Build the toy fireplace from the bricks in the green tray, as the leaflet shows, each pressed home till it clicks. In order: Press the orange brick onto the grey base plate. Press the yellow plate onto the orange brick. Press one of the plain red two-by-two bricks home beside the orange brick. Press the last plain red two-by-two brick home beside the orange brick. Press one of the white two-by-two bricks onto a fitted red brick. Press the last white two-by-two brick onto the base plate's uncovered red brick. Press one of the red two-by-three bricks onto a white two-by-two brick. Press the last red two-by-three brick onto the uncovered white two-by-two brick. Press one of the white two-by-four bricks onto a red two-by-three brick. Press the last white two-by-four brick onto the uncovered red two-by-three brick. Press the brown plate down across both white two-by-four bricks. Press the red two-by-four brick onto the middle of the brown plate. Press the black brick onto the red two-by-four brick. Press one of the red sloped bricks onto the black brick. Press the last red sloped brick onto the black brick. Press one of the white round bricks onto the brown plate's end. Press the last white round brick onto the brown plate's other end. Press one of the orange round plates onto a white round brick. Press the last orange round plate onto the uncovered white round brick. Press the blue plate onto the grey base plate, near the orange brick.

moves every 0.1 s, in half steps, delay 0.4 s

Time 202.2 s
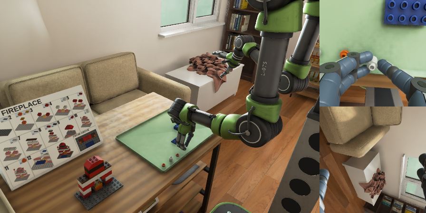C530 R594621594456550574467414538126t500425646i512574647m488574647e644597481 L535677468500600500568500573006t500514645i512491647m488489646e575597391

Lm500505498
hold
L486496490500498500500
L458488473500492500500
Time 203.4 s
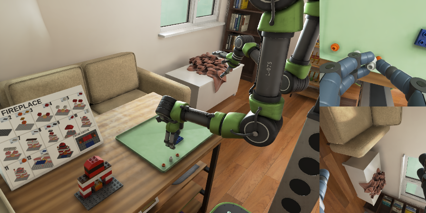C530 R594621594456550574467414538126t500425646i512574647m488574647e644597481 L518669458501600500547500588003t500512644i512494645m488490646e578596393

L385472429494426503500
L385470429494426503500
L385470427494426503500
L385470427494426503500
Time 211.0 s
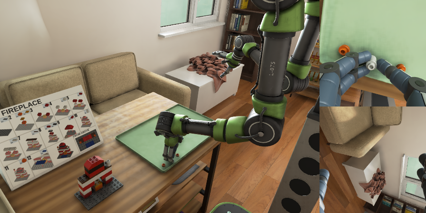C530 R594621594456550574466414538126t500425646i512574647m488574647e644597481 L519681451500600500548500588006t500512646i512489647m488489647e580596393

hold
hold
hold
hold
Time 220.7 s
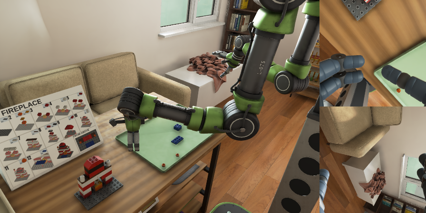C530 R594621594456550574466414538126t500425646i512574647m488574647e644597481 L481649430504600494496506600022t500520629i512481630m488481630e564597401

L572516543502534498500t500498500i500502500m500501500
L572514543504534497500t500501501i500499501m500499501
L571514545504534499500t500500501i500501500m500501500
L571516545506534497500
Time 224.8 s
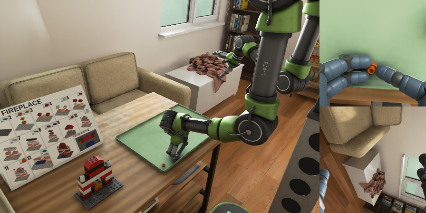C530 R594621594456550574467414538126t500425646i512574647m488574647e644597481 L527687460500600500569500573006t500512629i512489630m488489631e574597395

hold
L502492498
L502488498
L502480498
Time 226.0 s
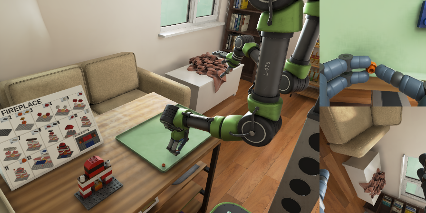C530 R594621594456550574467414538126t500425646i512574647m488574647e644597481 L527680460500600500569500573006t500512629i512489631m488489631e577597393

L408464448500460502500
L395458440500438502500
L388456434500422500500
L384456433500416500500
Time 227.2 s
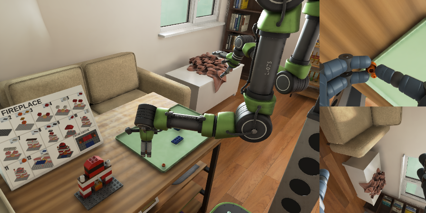C530 R594621594456550574466414538126t500425646i512574647m488574647e644597481 L489665438500600501494499600006t500512629i512489631m488489631e573597400

L408490448500444502500
L434510462500470502500
L465516479
hold
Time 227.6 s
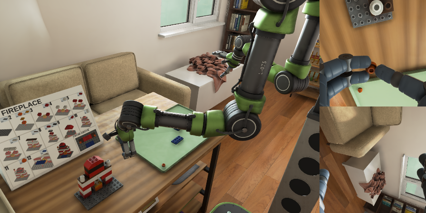C530 R594621594456550574466414538126t500425646i512574647m488574647e644597481 L469658427500600502447499584006t500512629i512489631m488489631e564597401

hold
L502500500
hold
hold
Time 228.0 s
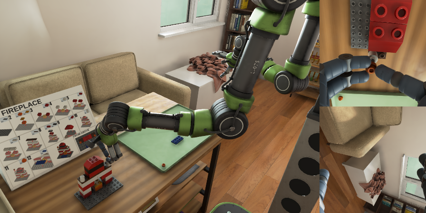C530 R594621594456550574466414538126t500425646i512574647m488574647e644597481 L455658419500600502427498569006t500512629i512489631m488489631e555597402

hold
L502502500
L502504500
L502506500
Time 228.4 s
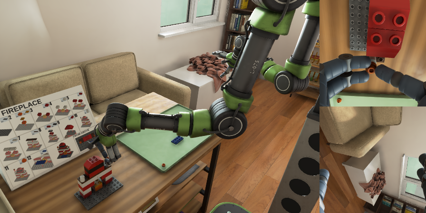C530 R594621594456550574466414538126t500425646i512574647m488574647e644597481 L455658419499600502427498569006t500512629i512489631m488489631e554597402

L502504500
L502504500
L502504500
L502504500
hold
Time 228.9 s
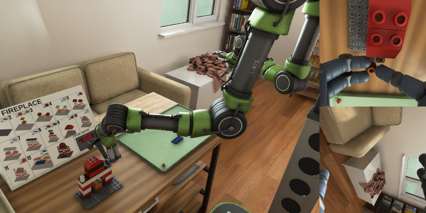C530 R594621594456550574466414538126t500425646i512574647m488574647e644597481 L455659419499600502427498569006t500512629i512489631m488489631e554597402

L502502498
hold
hold
hold
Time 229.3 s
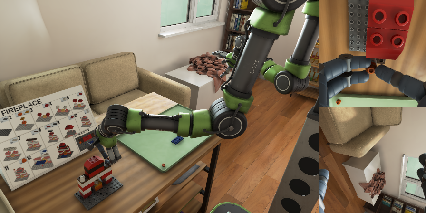C530 R594621594456550574466414538126t500425646i512574647m488574647e644597481 L455660419499600502427498569006t500512629i512489630m488489631e554597402

L502502498t500498499i500502499m500503498
L502504498t500497499m500504498
L502508500
L502510500
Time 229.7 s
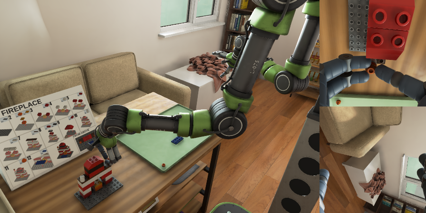C530 R594621594456550574466414538126t500425646i512574647m488574647e644597481 L455660419499600502427498569006t500512629i512489630m488489631e554597402

L502512498
L502512498
Lm500503499
hold
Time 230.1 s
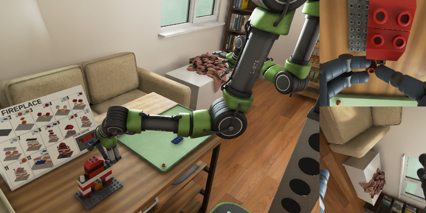C530 R594621594456550574466414538126t500425646i512574647m488574647e644597481 L455661419499600502427498569005t500511629i512489630m488489630e554597402

hold
L502504498t500498499m500502499
L502498498t500499500i500501500m500501500
Lt500501500i500499500m500499500
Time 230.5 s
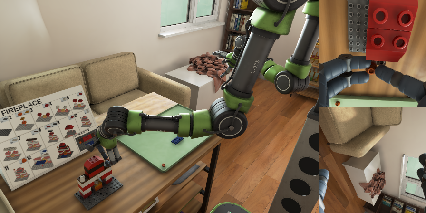C530 R594621594456550574467414538126t500425646i512574647m488574647e644597481 L455661419499600502427498569006t500512629i512489630m488489630e554596402

L502496498t500502500i500498500m500498500
L502486498t500504500i500496500m500497500
L506474499t500501500i500499500m500499500
L528470510500506500500t500504500i500497500m500497500
L556476523500516500500m500497500
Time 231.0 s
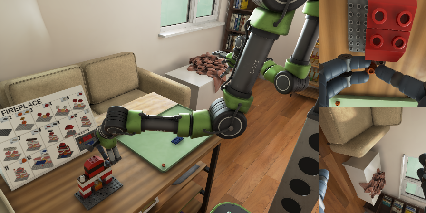C530 R594621594456550574466414538126t500425646i512574647m488574647e644597481 L455661419499600502427498569007t500512629i512489630m488488630e554597402

L585492535500544500500i500497500
L602508541500574500500
L611522543500594500500
L613528545500602500500
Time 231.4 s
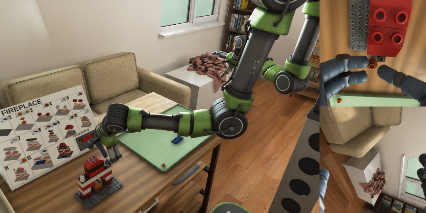C530 R594621594456550574466414538126t500425646i512574647m488574647e644597481 L456658420499600502428498569012t500515629i512486630m488486630e556597402

L613530547500604500500
L613530547500604500500
L613532547500604500500
L613534547500602500500
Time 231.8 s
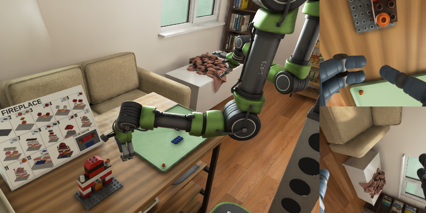C530 R594621594456550574467414538126t500425646i512574647m488574647e644597481 L469658425499600501450499587017t500518629i512483630m488483630e566597401

L609546544500602498500
L598556539500594498500
L572562527500566498500
L545560516500534498500
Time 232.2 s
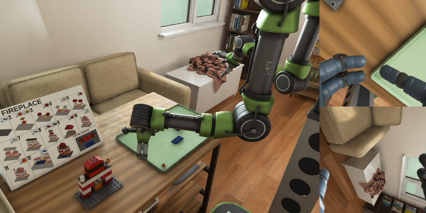C530 R594621594456550574466414538126t500425646i512574647m488574647e644597481 L491664434499600500516500599017t500518629i512483630m488483630e573597400

L519540507
L506520501
hold
hold
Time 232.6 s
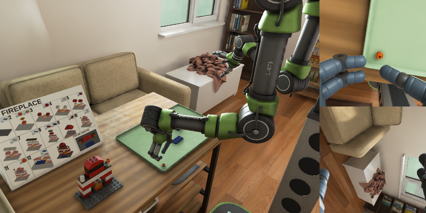C530 R594621594456550574467414538126t500425646i512574647m488574647e644597481 L508672441499600500565501576017t500518629i512483630m488483630e575597398

hold
L502530500
L504558499
L506558501
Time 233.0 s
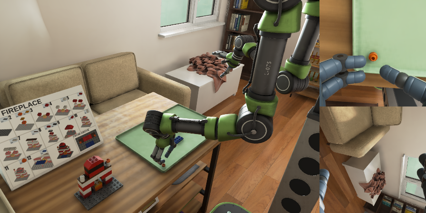C530 R594621594456550574466414538126t500425646i512574647m488574647e644597481 L510678442500600500569500573017t500518629i512483630m488483630e575597398

L505534503
L505514505
L506510503t500497501i500503501m500503501
L506508501t500496501i500504501m500504501
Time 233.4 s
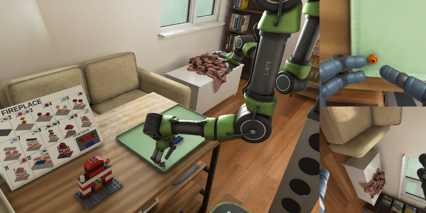C530 R594621594456550574467414538126t500425646i512574647m488574647e644597481 L510682442500600500569500573017t500518629i512483630m488483630e573597398

Lt500495500
Lt500495500i500505500m500505500
Lt500495500i500505500m500505500
Lt500495500i500505500m500505500
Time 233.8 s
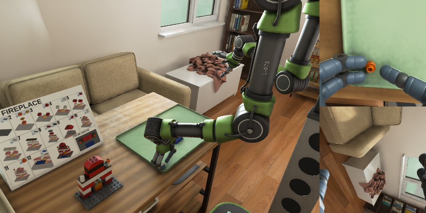C530 R594621594456550574467414538126t500425646i512574647m488574647e644597481 L511686443499600500569501573016t500517629i512484630m488484630e572597399

Lt500495500i500505500m500505500
Lt500495500i500505500m500505500
Lt500499500i500506500m500506500
Li500506499m500506499
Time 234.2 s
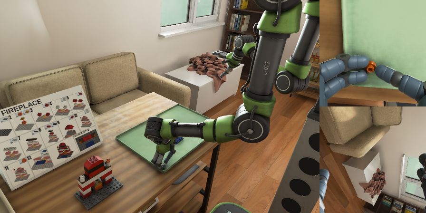C530 R594621594456550574467414538126t500425646i512574647m488574647e644597481 L511686443498600499568502573008t500511630i512486631m488486631e572597399

L506510499i500507499m500507499
Lt500498499i500502498m500502498
Lm500502498
hold
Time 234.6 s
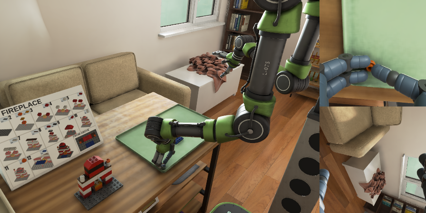C530 R594621594456550574467414538126t500425646i512574647m488574647e644597481 L511685443498600499568502573002t500507630i512489632m488487632e573597399

L504508497
L504506497
L504504497
hold
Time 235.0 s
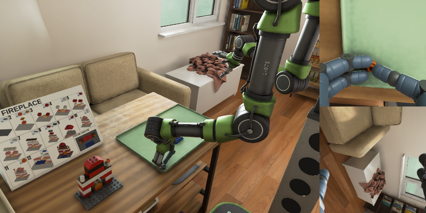C530 R594621594456550574467414538126t500425646i512574647m488574647e644597481 L511686444499600499569501573002t500508629i512490632m488488631e572597399

L504502497
L504500497
L504498497
L504490497
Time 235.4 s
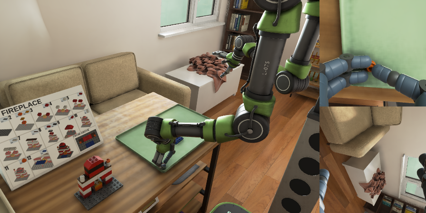C530 R594621594456550574467414538126t500425646i512574647m488574647e644597481 L511686444499600499569501573002t500507630i512490631m488487631e572597399

L504482497
L502470498
L500464498
L500470500
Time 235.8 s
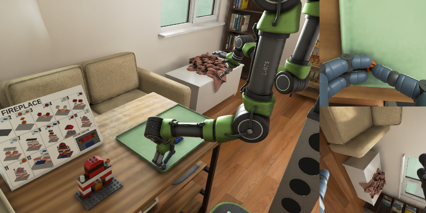C530 R594621594456550574466414538126t500425646i512574647m488574647e644597481 L511685444499600500569501573002t500507630i512490631m488487631e573597399

hold
hold
hold
L502500498
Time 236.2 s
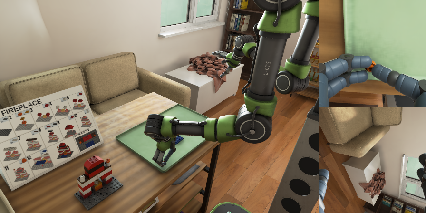C530 R594621594456550574466414538126t500425646i512574647m488574647e644597481 L511681443500600500569500573002t500507630i512490631m488487632e574597398

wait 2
L474484483500496500500
L445466467500488500500
L417448451500470500500
L403440441500452500500
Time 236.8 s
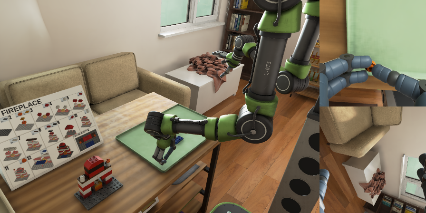C530 R594621594456550574466414538126t500425646i512574647m488574647e644597481 L511679444500600500569500573002t500507630i512490631m488487632e575597398

L394436436500442500500
L392434436502438500500
L392434436500436500500
L394434436500436500500
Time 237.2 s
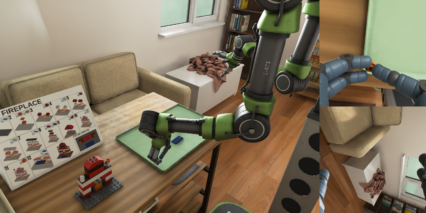C530 R594621594456550574467414538126t500425646i512574647m488574647e644597481 L504675439500600500563500577002t500507630i512490631m488487632e572597399

L394434436500436500500
L394434436500436500500
L394434436500436500500
L394434436500436500500
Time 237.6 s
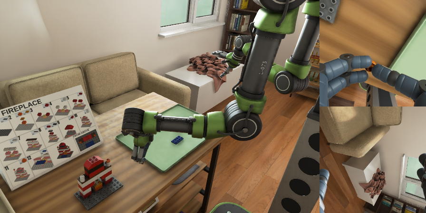C530 R594621594456550574466414538126t500425646i512574647m488574647e644597481 L485664428500600501532499595002t500507630i512490631m488487632e565597401

L394432436500436500500
L392436436500436500500
L390450434500436500500
L392474436500436500500
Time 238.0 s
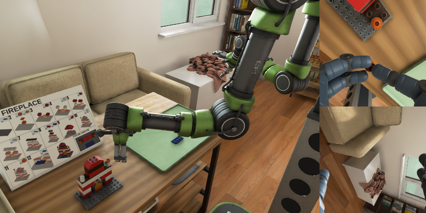C530 R594621594456550574466414538126t500425646i512574647m488574647e644597481 L467653418500600502494498600002t500507630i512490631m488487632e554596401

L414524447500438500500
L441572464500442500500
L471592482500458500500
L491584491
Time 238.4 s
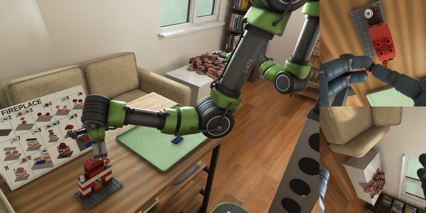C530 R594621594456550574466414538126t500425646i512574647m488574647e644597481 L448642407501600502457498590002t500507630i512490631m488487632e541594398

L502552498
hold
hold
L504502501
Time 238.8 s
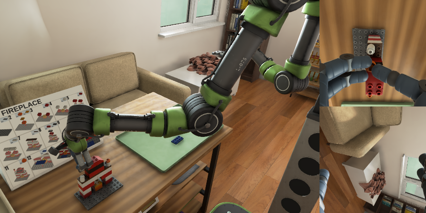C530 R594621594456550574466414538126t500425646i512574647m488574647e644597481 L436650399501600503429499571002t500507630i512490631m488487632e533591396

hold
hold
hold
hold
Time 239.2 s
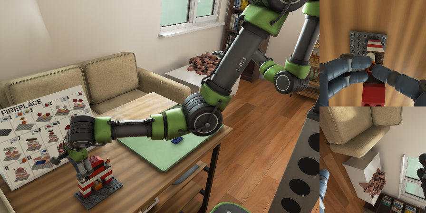C530 R594621594456550574466414538126t500425646i512574647m488574647e644597481 L435657399501600503427499568002t500507630i512490631m488487632e533591396

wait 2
L504500499
L504502499
L504504499
L502504500
L502504500
L502504500
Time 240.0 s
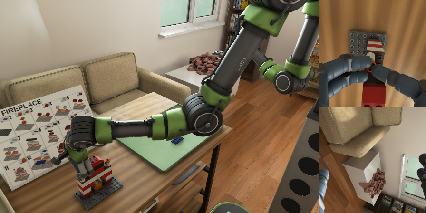C530 R594621594456550574466414538126t500425646i512574647m488574647e644597481 L436657399500600503427499569002t500507630i512490631m488487632e533591396

hold
L502502500
hold
hold
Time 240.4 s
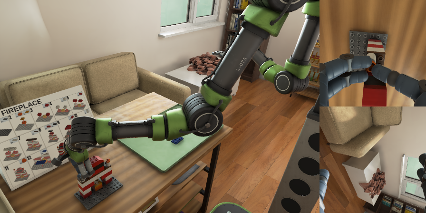C530 R594621594456550574466414538126t500425646i512574647m488574647e644597481 L436658399501600503427499569002t500507630i512490631m488487632e533591396

L502504500t500496498i500501500m500504499
L502506500t500494497i500503500m500505498
L502508500t500493496i500504499m500506497
L504510499
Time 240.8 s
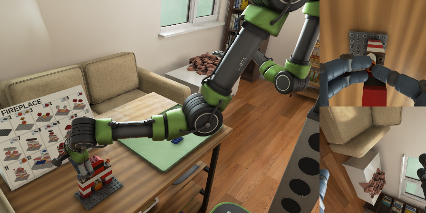C530 R594621594456550574466414538126t500425646i512574647m488574647e644597481 L436659399500600503427498569002t500507630i512490631m488487631e533591396

L504510499m500507496
L506512499m500507497
L506514499
hold
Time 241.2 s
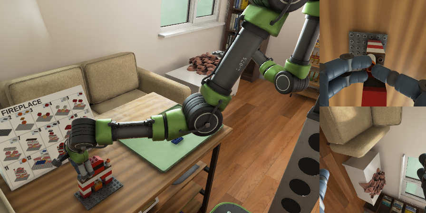C530 R594621594456550574466414538126t500425646i512574647m488574647e644597481 L436659399500600503427498569001t500507630i512490631m488487632e533591396

hold
hold
L506506499t500497498i500502499m500504499
L506502499t500500501i500500501m500501500
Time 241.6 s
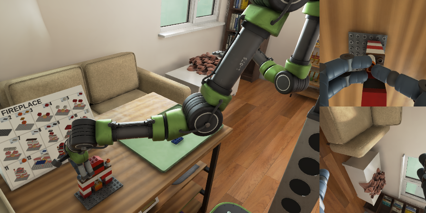C530 R594621594456550574467414538126t500425646i512574647m488574647e644597481 L435660399500600503427498569001t500507629i512490631m488487631e533591396

L504500499t500502500i500498500m500499500
L504498499t500503500i500496500m500497500
L504488499t500505500i500495500m500495500
L504470499t500501500i500499500m500499500
L504440499500502502500t500509500i500492500m500493500
L504416501500508500500t500517500i500485499m500486499
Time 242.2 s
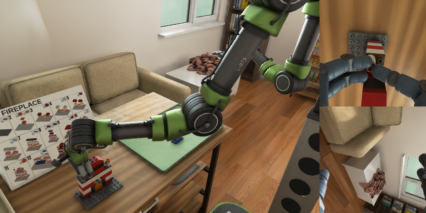C530 R594621594456550574466414538126t500425646i512574647m488574647e644597481 L435660399500600503427498569001t500507629i512491631m488487631e533591396

L511394509500518500500t500521502i500481501m500480505
L523388521500530500500t500517502i500485502m500487503
L548410544500538500500m500495500
L574448567500542500500
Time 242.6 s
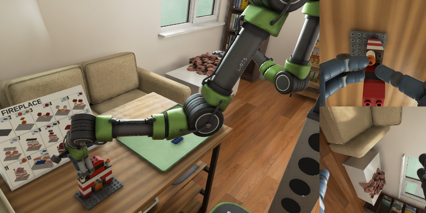C530 R594621594456550574466414538126t500425646i512574647m488574647e644597481 L436654399500600503428498569015t500514629i512485631m488481631e534591397

L590490583500542500500
L595518588500542500500
L597534590502542500500
L595542590502542500500
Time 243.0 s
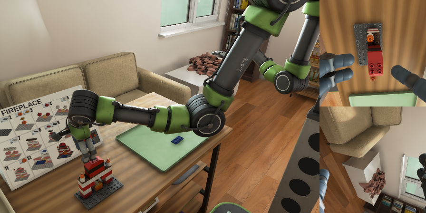C530 R594621594456550574466414538126t500425646i512574647m488574647e644597481 L440637404500600502441498580050t500534631i512468633m488466633e535592397

L595544588502542500500
L595544588500542500500
L597542588500542500500
L597544588500540500500
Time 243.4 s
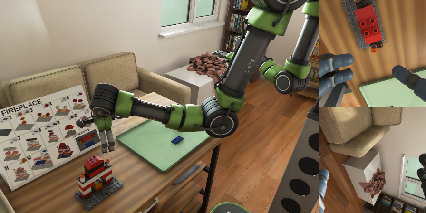C530 R594621594456550574466414538126t500425646i512574647m488574647e644597481 L456640419500600502463498593051t500535631i512467633m488467632e547595401

L595544588500540500500
L595544588500542500500
L594542586502542500500
L594542586502542500500
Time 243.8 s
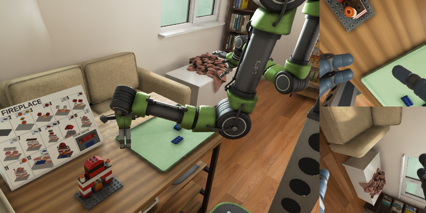C530 R594621594456550574466414538126t500425646i512574647m488574647e644597481 L472647434500600502487499599051t500535631i512467633m488467632e558597402

L594542586502542500500
L595544588500540500500
L595544588500540500500
L595544588500540500500
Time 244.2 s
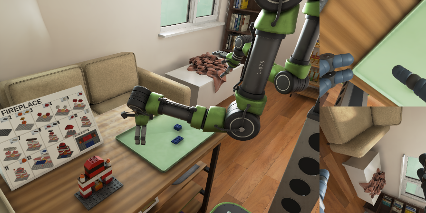C530 R594621594456550574466414538126t500425646i512574647m488574647e644597481 L488655450500600501511499599051t500535631i512467633m488467632e566597401

L595542588502542500500
L595542588502542500500
L592544586502542500500
L588548583500538500500
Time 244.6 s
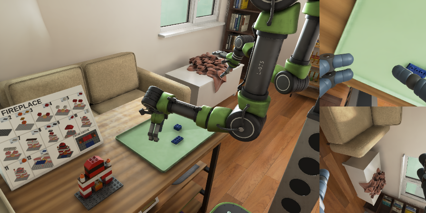C530 R594621594456550574466414538126t500425646i512574647m488574647e644597481 L504663465500600500535500594051t500535631i512467633m488467632e569597400

L572548567500526500500
L551544548
L528530525
L512514511
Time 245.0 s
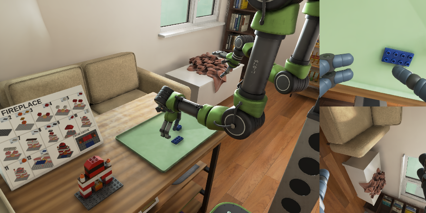C530 R594621594456550574466414538126t500425646i512574647m488574647e644597481 L520670480499600500557501582051t500535631i512467633m488467632e567597402

hold
hold
hold
hold
